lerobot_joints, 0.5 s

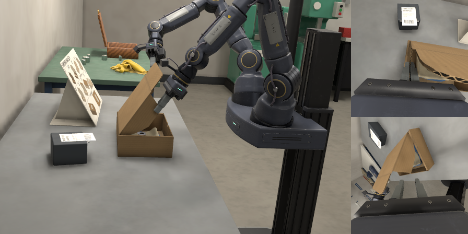R joints 23 31 23 94 15 57 13, 493 -130 1040, 4 70 -71, -40 -65 -65, 30. L joints -38 29 -41 120 -39 5 43, 504 201 978, 56 1 -83, 8 -100 3, 2. Torso joints 546. Base. Camera 661 1673 1392, -14 -95 -28, -99 13 8
{"right_j1.pos": 22.5, "right_j2.pos": 30.7, "right_j3.pos": 23.1, "right_j4.pos": 94.0, "right_j5.pos": 15.3, "right_j6.pos": 57.1, "right_j7.pos": 13.1, "right_grip.pos": 27, "left_j1.pos": -38.2, "left_j2.pos": 28.5, "left_j3.pos": -40.7, "left_j4.pos": 120.2, "left_j5.pos": -38.5, "left_j6.pos": 4.8, "left_j7.pos": 43.0, "left_grip.pos": 2, "t1.pos": 546.2, "forward.pos": 0.0, "left.pos": 0.0, "turn_left.pos": 0.0}

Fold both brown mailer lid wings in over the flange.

{"right_j1.pos": 33.9, "right_j2.pos": 48.9, "right_j3.pos": 29.3, "right_j4.pos": 85.0, "right_j5.pos": 42.6, "right_j6.pos": 75.7, "right_j7.pos": 19.6, "right_grip.pos": 27, "left_j1.pos": -38.1, "left_j2.pos": 28.6, "left_j3.pos": -40.8, "left_j4.pos": 120.3, "left_j5.pos": -38.5, "left_j6.pos": 4.5, "left_j7.pos": 43.1, "left_grip.pos": 0, "t1.pos": 546.3, "forward.pos": 0.0, "left.pos": 0.0, "turn_left.pos": 0.0}
